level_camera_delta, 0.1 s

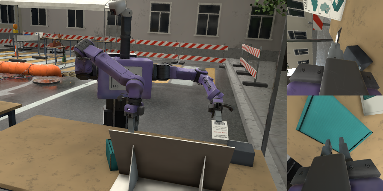R -24 450 1102, 0 100 -1, -48 -1 -88, 24. L 404 424 1210, -13 38 -92, 5 93 37, 0. Base. Camera 1388, 1 25 97, 100 -6 0

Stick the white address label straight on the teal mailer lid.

R500495487500519500500 L471501495500497500499 B500500500
